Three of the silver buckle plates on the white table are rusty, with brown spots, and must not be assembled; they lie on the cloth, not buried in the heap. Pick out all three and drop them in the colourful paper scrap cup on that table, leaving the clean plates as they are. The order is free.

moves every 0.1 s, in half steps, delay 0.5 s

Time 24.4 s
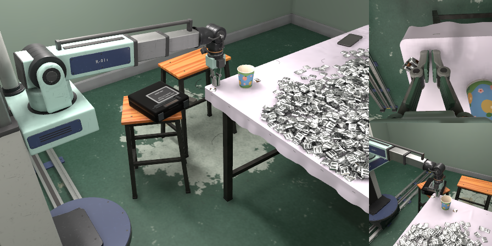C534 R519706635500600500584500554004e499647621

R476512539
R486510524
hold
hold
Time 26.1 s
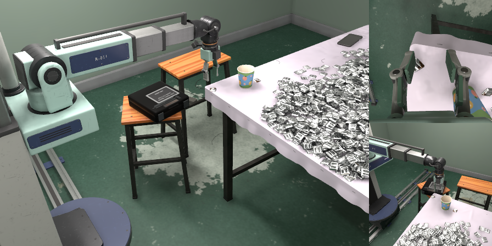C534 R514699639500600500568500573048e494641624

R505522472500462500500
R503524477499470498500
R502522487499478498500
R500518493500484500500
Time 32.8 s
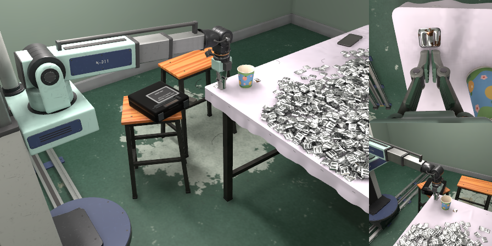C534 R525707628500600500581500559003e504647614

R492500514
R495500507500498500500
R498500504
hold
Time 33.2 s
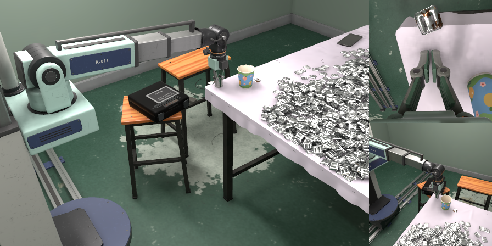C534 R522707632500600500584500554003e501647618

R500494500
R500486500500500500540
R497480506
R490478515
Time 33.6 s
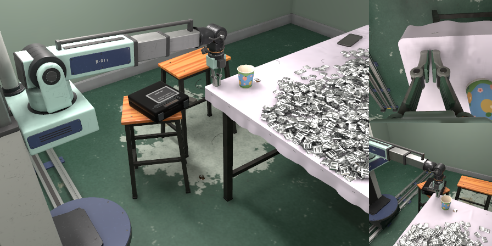C534 R520707635500600500584500554003e500647621

R481484532
R473494541
R472504544
R475512537
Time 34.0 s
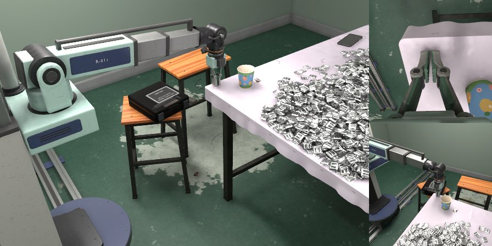C534 R520706635500600500584500554003e500646621

R484510525
hold
hold
hold
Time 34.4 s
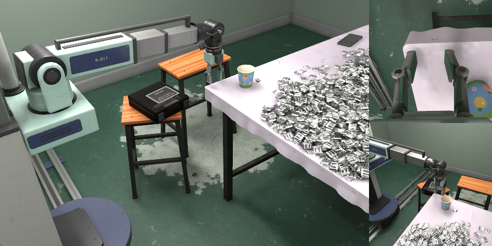C534 R517703640500600500584500554043e497644625

R497496511495500496540
R493492525489500493540
R490488547481500488540
R487484565474500483540
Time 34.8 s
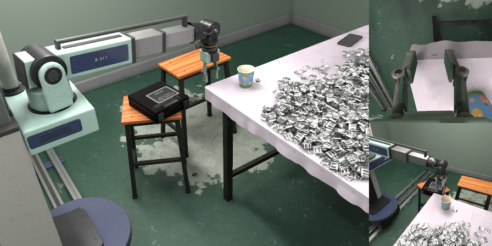C534 R514705645500600500584500554043e494645629

R486484577468500481531
R487488581467500479500
R488492583467500479500
R489494582467500479500
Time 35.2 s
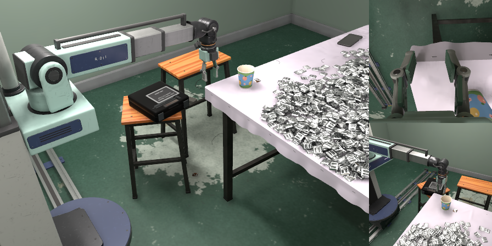C534 R513704647503600496584500554054e493645632

R493496576470500480500
R494498566474500483500
R496500549480500486500
R498500536486500492500
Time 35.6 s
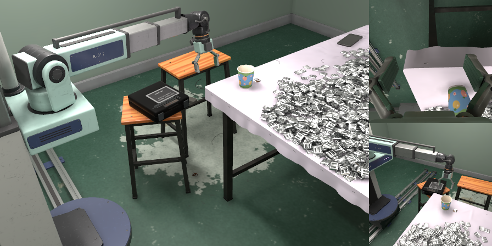C534 R511701660514597479584500554096e487644651

R499500519
R499500510496500498500
hold
hold
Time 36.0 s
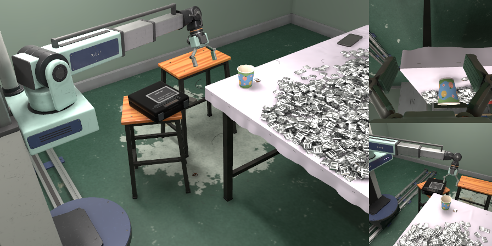C534 R509701673524589462584500554096e481647672

hold
R485502497505506501493
R466504497511512503484
R440506495520520502500
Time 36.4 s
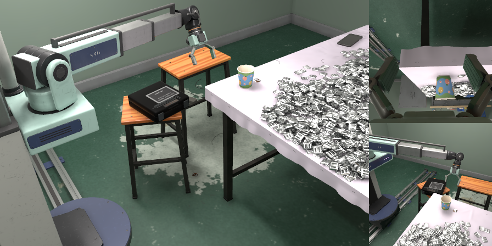C534 R509701676527587458584500554096e480649680

R416506495527526503488
R402508494532530503500
R398508494533530504492
R398508494533532504500
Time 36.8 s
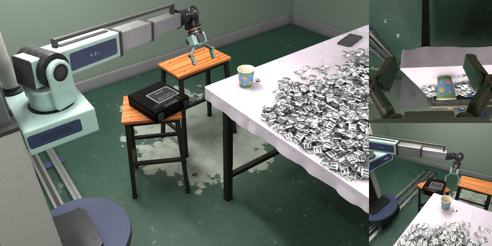C534 R508701676526587459585499553092e479649680

R398508494533532504491
R398508494534532503500
R398508494534532503492
R398508494534532503500
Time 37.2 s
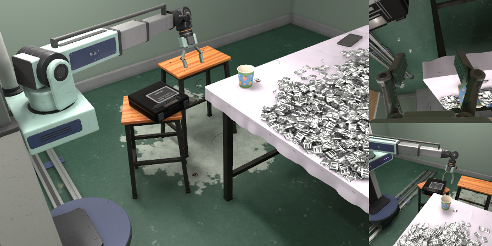C534 R494702675520593469592493538070e470647673

R399506493533532504500
R398506494533532504500
R398508494533532504500
R399508493533532504500
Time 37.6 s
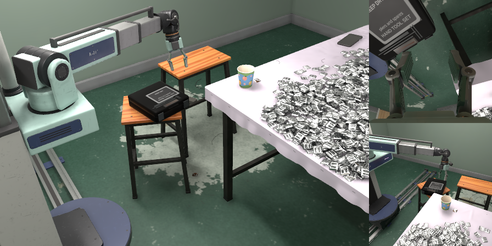C534 R476704674513598485598489519053e457645663

R399508493533532504500
R399506493534532503500
R400506495534530503500
R414504494530526504500
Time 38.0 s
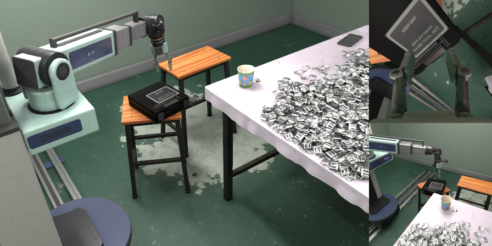C534 R458705673510599503599490497048e442645651

R431504496523522503500
R455502498515514503500
hold
hold
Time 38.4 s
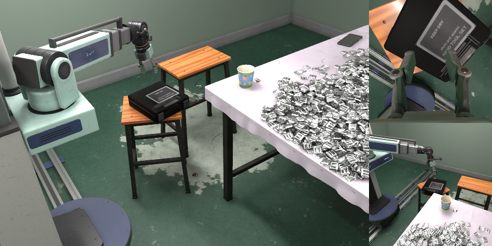C534 R441706672511597521597494476048e426647640

hold
hold
B500498500
B500491500
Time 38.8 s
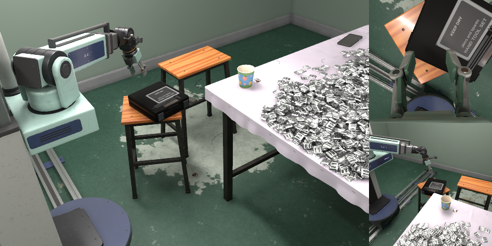C534 R429707671513594532593500464048e414648631

B500481500
B500471500
B500462500
B500453500
B500446500
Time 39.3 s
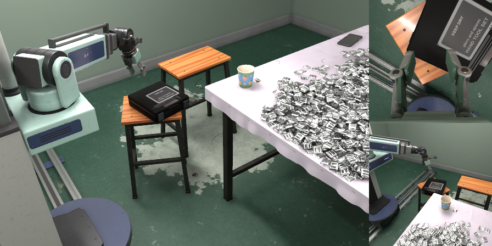C534 R429707671512594532593500464048e413649630

B500441500
B500437500
B500434500
B500432500
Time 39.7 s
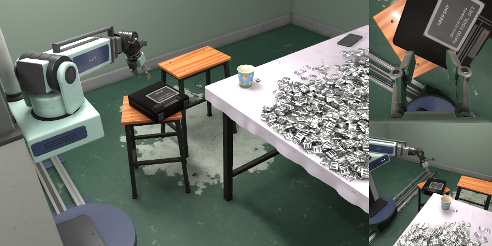C534 R437707660512594532593500464048e420649620

B500432500
B500434500
B500437499
B500441499
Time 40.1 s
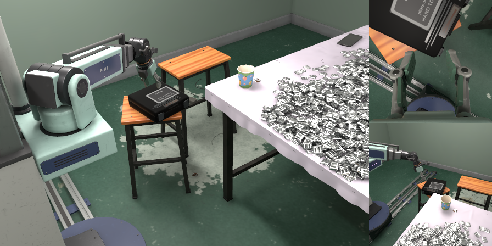C534 R451707637512594532593500464048e433649599

B500446500
B500454500
B500462500
B500471500
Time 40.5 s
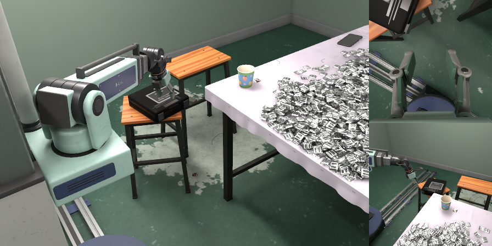C534 R467707612512594532593500464048e449649574

B500480500
B500490500
hold
hold
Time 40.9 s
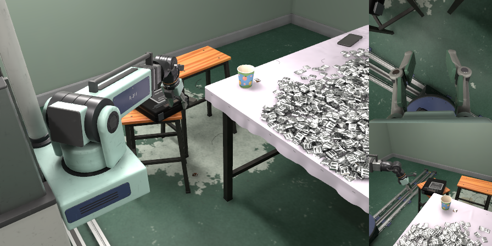C534 R479707593512594532593500464048e462649554

hold
hold
hold
R500502500
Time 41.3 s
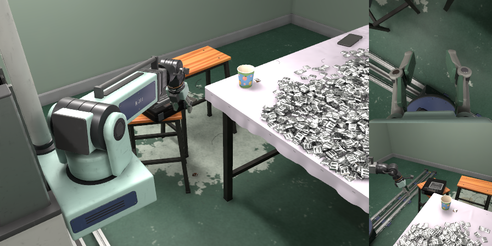C534 R483707587512594532593500464048e467649546

R500506500e500506500
R500514500e500514500
R500522500e500522500
R500530500e500530500
R500538500e500538500
R500546500e500546500
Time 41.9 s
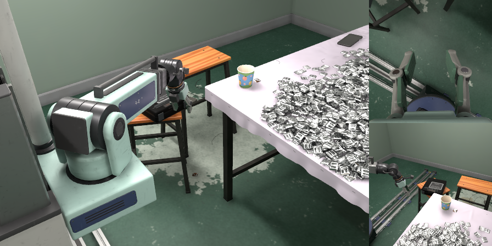C534 R483707587512594532593500464048e467649546

R500552500e500552500
R500558500e500558500
R500566500e500564500
R500560500e500560500
